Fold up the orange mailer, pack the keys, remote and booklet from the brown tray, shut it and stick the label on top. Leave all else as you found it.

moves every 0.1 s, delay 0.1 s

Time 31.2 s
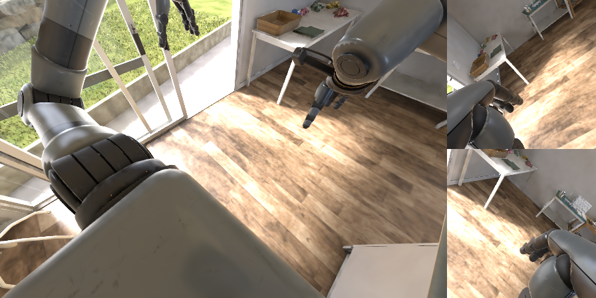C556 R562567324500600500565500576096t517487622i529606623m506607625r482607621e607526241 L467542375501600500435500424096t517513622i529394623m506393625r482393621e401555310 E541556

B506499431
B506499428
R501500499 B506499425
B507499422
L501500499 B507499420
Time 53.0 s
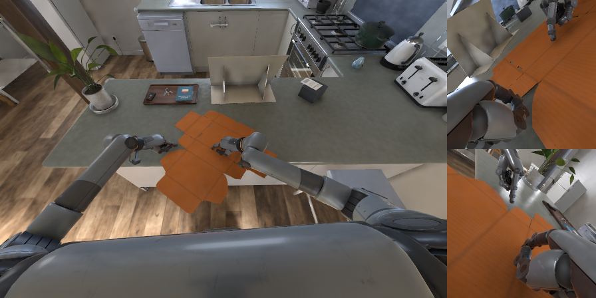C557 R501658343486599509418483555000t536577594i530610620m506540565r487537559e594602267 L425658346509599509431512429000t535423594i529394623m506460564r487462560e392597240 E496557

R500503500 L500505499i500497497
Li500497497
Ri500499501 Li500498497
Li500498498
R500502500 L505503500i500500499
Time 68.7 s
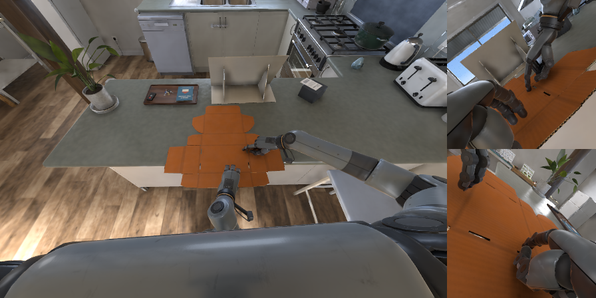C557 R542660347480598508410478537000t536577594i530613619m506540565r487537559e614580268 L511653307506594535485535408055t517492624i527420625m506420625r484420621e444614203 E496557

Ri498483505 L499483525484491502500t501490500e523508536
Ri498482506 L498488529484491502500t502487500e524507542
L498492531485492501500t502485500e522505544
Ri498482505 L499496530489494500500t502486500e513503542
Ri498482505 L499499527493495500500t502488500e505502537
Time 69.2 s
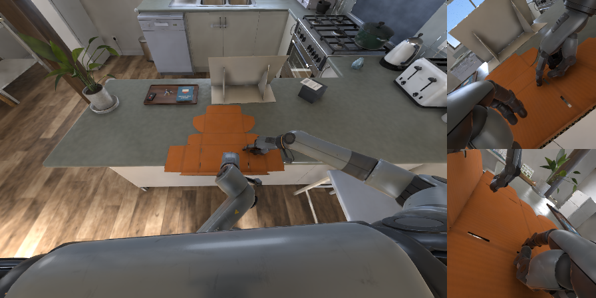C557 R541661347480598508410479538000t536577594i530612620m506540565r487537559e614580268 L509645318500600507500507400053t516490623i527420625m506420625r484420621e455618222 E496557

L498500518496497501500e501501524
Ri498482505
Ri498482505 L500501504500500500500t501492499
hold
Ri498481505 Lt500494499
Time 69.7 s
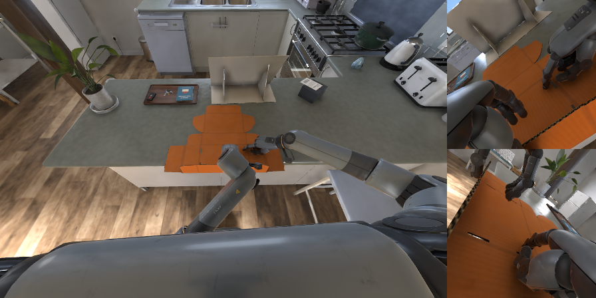C557 R541660347480598508410478538000t536577594i530611620m506540565r487537559e614580268 L509645325500600500504500400048t517484624i527420625m506420625r484420621e457619232 E496557

hold
L499501501t500496500i500503500m500503500r500503500
Ri498481505 L497506495500501500500t500499500i500505500m500505500r500505500e487502498
L495512489500503500500t499500500i500505500m500505500e476503498
Ri498480505 L495514489i499506500m500505500r500505500e474502500
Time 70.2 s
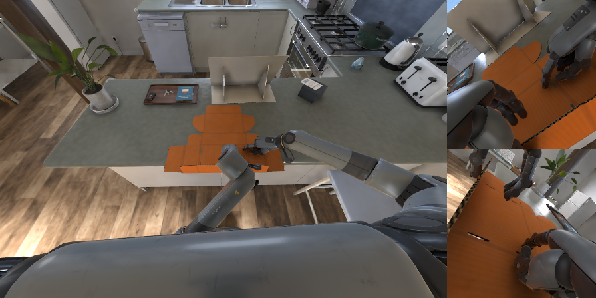C557 R541660347480598508410478538000t536577594i530611620m506540565r487537559e614580268 L508646324500600500503500400045t517484624i526423625m506422625r485422621e454619232 E496557

L498514491t499500500i499506500m500505500r500505500e478501504
L500513493i499506500m500505500r500505500e483501504
Ri498480505 L500511495i499506500m500505500r500505500e488500502
L501506498i499506500m500505500r500505500e493500501
Li499506500m500505500r500505500
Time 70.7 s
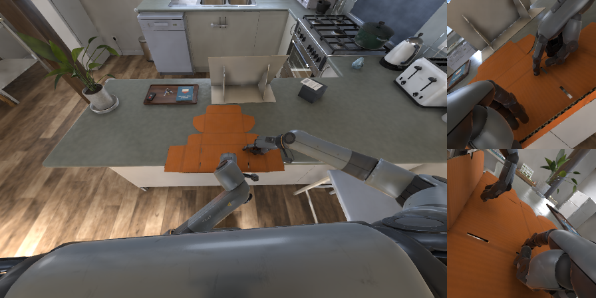C557 R541660347480598508410478538000t536577594i530610620m506540565r487537559e614580268 L507652318500600501501501400039t516486624i525432625m506430625r485430621e444620232 E496557

L500501501i499506500m500505500r500505500
Li499506500m500505500r500505500
Li499506500m500505500r500505500
Li499507500m500505500r500505500
Li499507500m500505500r500505500
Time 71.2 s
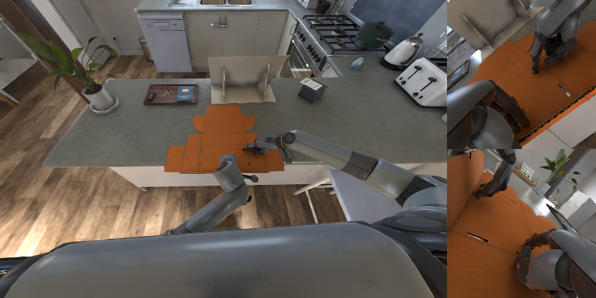C557 R541660347480598508410478538000t536577594i530610620m506540565r487537559e614580268 L507652318500600501501501400030t516486624i525441625m506438625r486437621e443620232 E496557

Li499506499m500505500r500505500
Ri498480506 Lm500505500r500505500
Lm500505500r500505500
Lt501494500m500503500r501506500
Lt501484498i500505498m500502498r501507500
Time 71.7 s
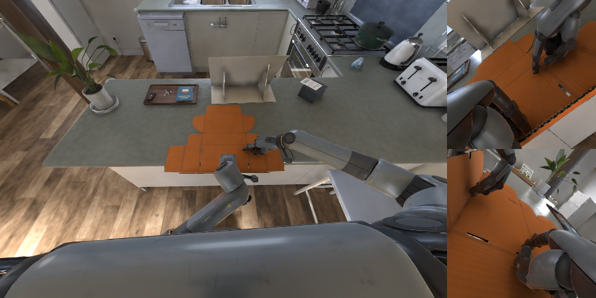C557 R541660347480598508410478538000t536577594i530610621m506540565r487537559e614580268 L507652318500600500501500400022t516486624i524449624m506445625r487445621e443620232 E496557

Ri498481505 Lt502471494i499512495m500504497
Lt504462487i498519490m500508495
Lt504468487i499518490m500508496
Ri498482505 Lt504470488i498522489m500509497r500501500
Ri498482504 Lt504470487i498524488r501507496
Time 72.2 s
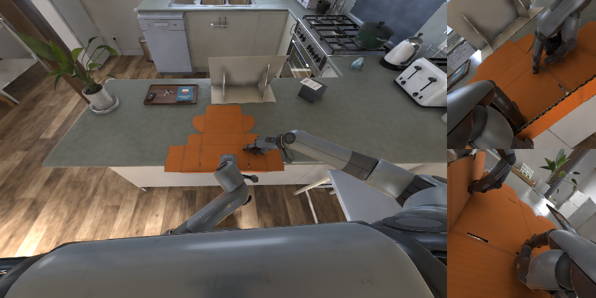C557 R541660347480598508410478538000t536577594i530610621m506540565r487537559e614580268 L507652318500600501502501400000t517468621i523453623m506452621r487451621e443620232 E496557

Lt504469486i498524487m500509497
Lt504468485i498524486m500509496
Ri498480504 Lr500503499
hold
R505500497
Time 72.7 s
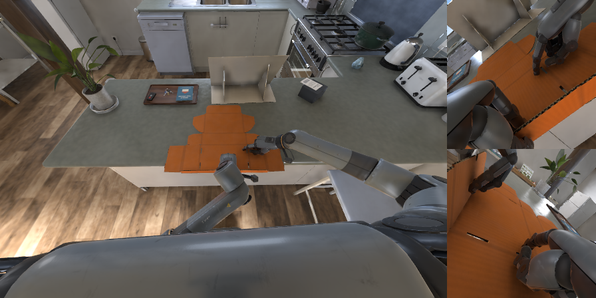C557 R541660347480598508410478538000t536577594i530610620m506540565r487537559e614580268 L507652318500600501502501400000t517468622i523455623m506454622r488454620e443620232 E496557

R505488499
R508485513497496497500
R509488530495492500500i500498501
R509492541494489502500i501514498
R509497544494489503500
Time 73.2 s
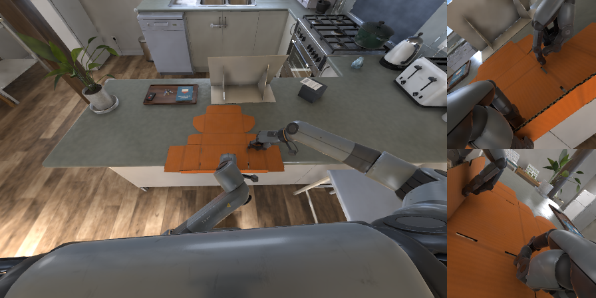C557 R544655352481598503407482533000t536577594i528592625m506540565r487537559e612579272 L507652318500600501501501400000t517468622i523455623m506454622r488454620e443620232 E496557

R508500540495490503500i501512497
R508503534496491503500i501507497
R506507526497493502500
R503515512498497500500
R502520503
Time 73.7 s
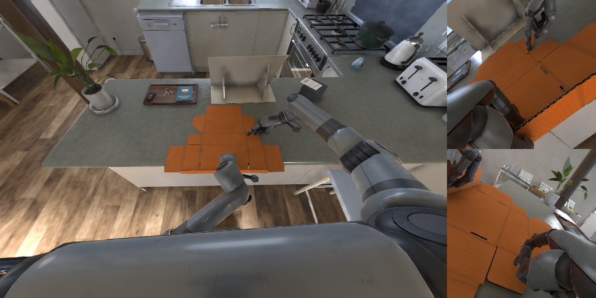C557 R547656371475596490404477517000t536577594i529609621m506540565r487537559e590582294 L507652318500600501501501400000t517469622i523455623m506454622r488454620e443620232 E496557

R502519500 Lt505466485i498522487m500508495r500502499
R501514500 L500498500e499500504
R500510499 L500487501497500500500e496499513
R500508500i500496502 L499476504496500500500e495498524
Ri499494503 L499468510496500500500e495496534
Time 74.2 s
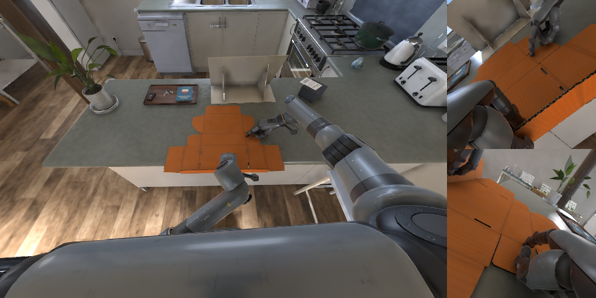C557 R547662372474596490404476517000t536577594i530614618m506540565r487537559e582583298 L507649318500600500502500400000t517468622i523455623m506454622r488454620e442620235 E496557

L500464516495501500500e495493544
Ri499492504 L500460523494501500500m500509494e496487554
L500459530494500500500e495481560
Ri499493503 L500463536494500500500e495475560
Ri499491504 L500468541494500500500e494469558
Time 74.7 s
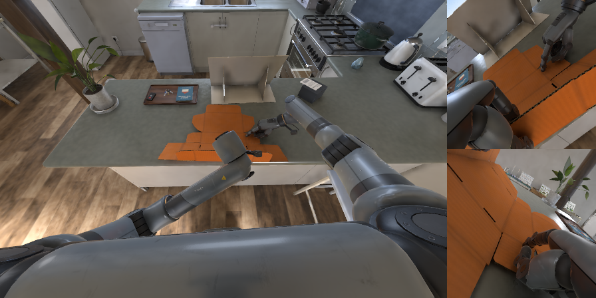C557 R548662372474596490404476517000t536577594i530615619m506540565r487537559e582583298 L507630327500600491501491400000t517468622i523455623m506454622r487454620e438614260 E496557

Ri499490504 L500472545495500500500e494465554
Ri499490504 L500477549495500500500e497463547
L500483552495499500500e502464540
Ri499490504 L501489551496499499500e507469531
Ri499490504 L501497546497500499500e506472524
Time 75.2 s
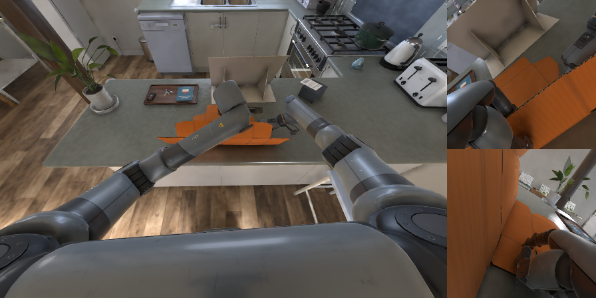C557 R547662372474596490404476517000t536577594i530613620m506540565r487537559e583583298 L507615350499598480501480402000t516468622i523455623m506454623r487453621e438596287 E496557

L501503540497500499500t506468485m500511493e505474520
Ri499489504 L501507536498500500500e507478516
Ri499489504 L502509527499500500500e506484511
Ri499489503 L502508514e501493504
hold
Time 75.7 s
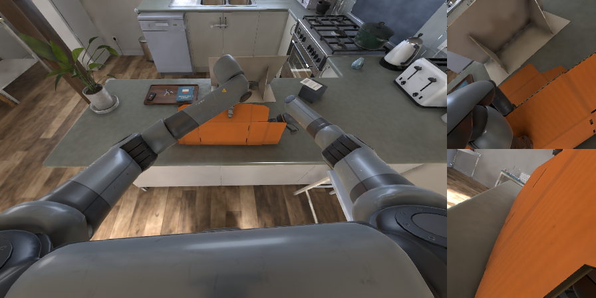C557 R547662372474596490405475517000t536577594i530612620m506540565r487537559e583583298 L506614369500596474501474404000t517468622i523455623m506454623r487453621e442581298 E496557

Ri499488503
hold
R506503500
R511491502
R517477503500501497500i499489504e528489491 L502507501
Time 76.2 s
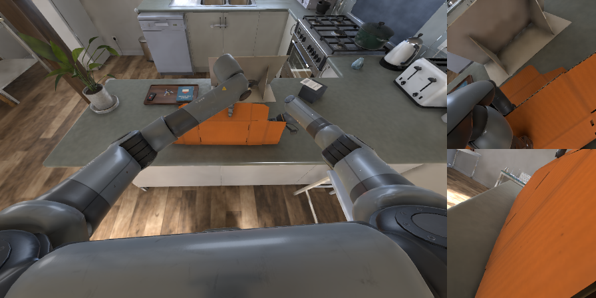C557 R548661372474596490404476517000t536577594i530610620m506540565r487537559e583583298 L507614370500597474501474403000t517468622i523455623m506454623r487453621e442581298 E496557

R520465503503504498500i500497501
R522458500505508498500i501507498 Lt506469486i498523486m500512492r500503499
R524455498506510497500i501509497
R526457495506512497500i501508498
R529464490505515497500
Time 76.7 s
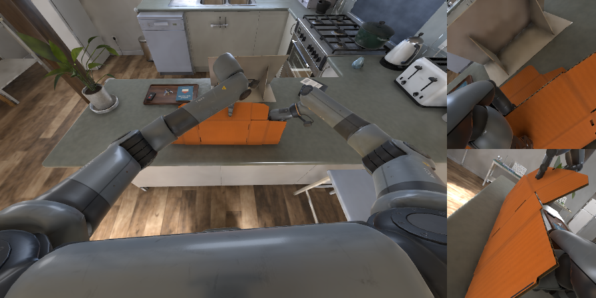C557 R558642372479598499405480525000t536577594i529606622m506540565r487537559e604575287 L506614370500597474501474403000t517467622i523455623m506454623r487453621e441581298 E496557

R531473485503517498500e535470463
R532481482500518498500
R531487480499518498500
R531489479499519499500
R531489479498519499500t499500500 L501508506500500500500
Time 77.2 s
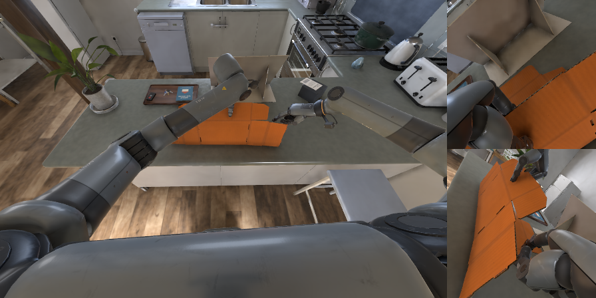C557 R575627364486599509417483554000t536577594i530610621m506540565r487537559e622559266 L506614370500597474501474403000t517468622i523455623m506454623r487453621e441581298 E496557

R532489480498518498500 L501512519498500500500
R525491484499514498500 L500516529497499500500m500513491
R512497493499507499500 L500520533498499500500
R504501500 L501523532498500500500
Rt501500500 L501524527498500500500
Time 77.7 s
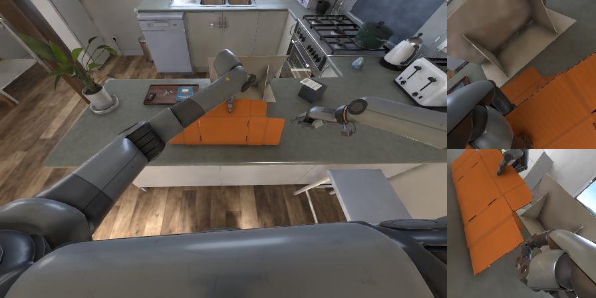C557 R589622355491599511435486575000t535577594i529610621m506540565r487537559e626540255 L506617381501595470501470405000t517468622i523455623m506454623r487453621e449574302 E496557

L500520518
L500511508
R499499499
hold
L499504500
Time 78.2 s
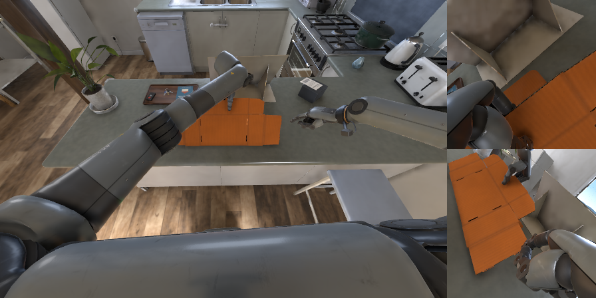C557 R589622355491599510435486575000t536577594i529610621m506540565r487537559e626540254 L506623388501594467501467406000t517467622i523454623m506454623r487453621e460567302 E496557

hold
L500504501500500501500t505470487m500514490
R500501502
hold
hold
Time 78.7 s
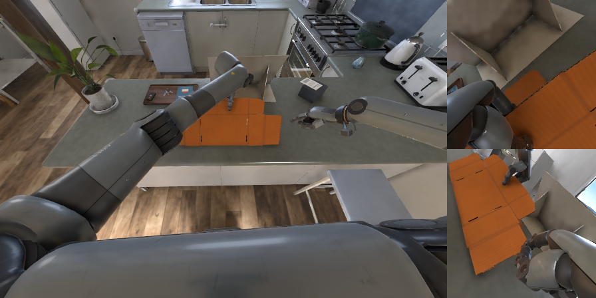C557 R589622355491599510435487575000t536577594i529610621m506540565r487537559e626541254 L506623388500594467501467406000t517467622i523454623m506454623r487453621e461567302 E496557

hold
L500494486502500500500
L500485473503500500500
L498482466504499500500
L498484461505499500500e462522491
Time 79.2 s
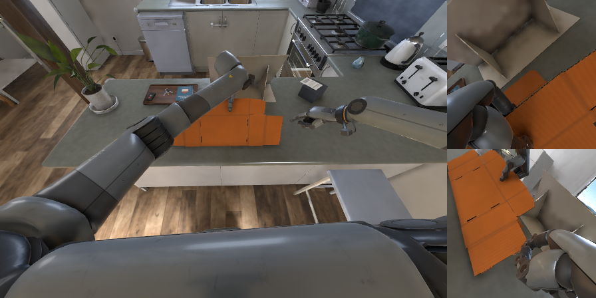C557 R589623355491599510435487575000t536577594i529610621m506540565r487537559e626541254 L507620383500595469501469405000t517467622i523454623m506454623r487453621e452573301 E496557

L499489457504500500500e462515492
L500493456503500501500e470514490
L500499455503500501500m500514489e477518486
L499504455503500500500
L499509456503500500500
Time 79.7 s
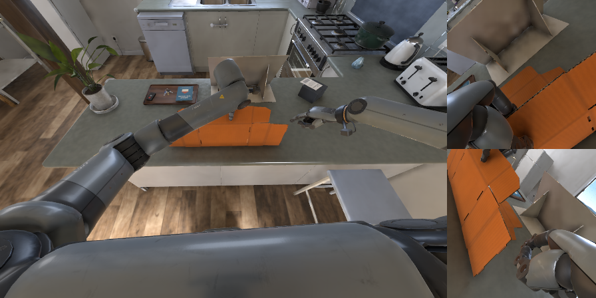C557 R589622355491599510435486575000t536577594i529610621m506540565r487537559e626541254 L507613361500598478501478402000t517467622i523455623m506454622r487453621e435583296 E496557

L499514456503500501500
L499520459503500501500
L498524461503500500500
L498529465504500500500e485517480
R499501501 L500531468504500500500e487514481
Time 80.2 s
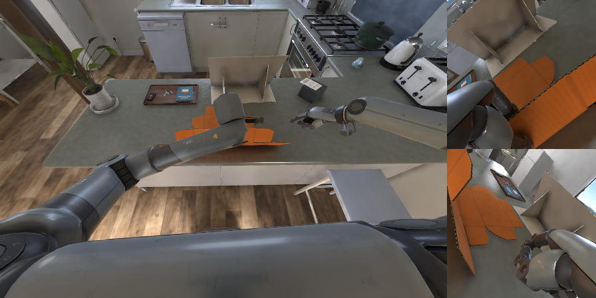C557 R589623355491599510435486575000t536577594i529610621m506540565r487537559e626541255 L507619339500599486501486401000t517468622i523455623m506455622r488454621e426594286 E496557

R491507489500496500500 L500534470504499500500r500499500e489514481
R480516473500490501500 L500535474504499500500e493516478
R470521470500487501500 L500535480504500500500e495516478
R462522478501487501500 L500533486503500500500t505468486r500504498
R455523488501487501500 L500531491502500500500
